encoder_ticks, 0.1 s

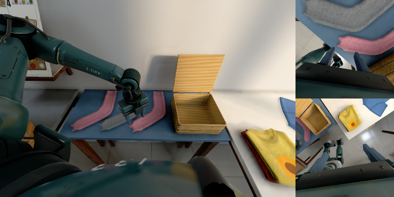R joints -14 137 44 85 -43 110 -151, 371 -309 513, 0 0 -100, 0 -100 0, 110. L joints 106 49 -126 122 -93 64 -55, 369 202 85, 0 -1 -100, 82 -57 0, 61. Torso joints 401. Base. Head 23 46. Camera 104 32 530, 64 27 -72, 39 -92 0
1887,3609,2553,3012,1556,3304,326,110,3248,2607,620,3435,985,2778,1426,61,401,0,0,2048,2308,2570

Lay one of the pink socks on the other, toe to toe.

1886,3610,2553,3011,1556,3304,326,110,3196,2620,638,3436,939,2781,1458,61,401,0,0,2048,2306,2570
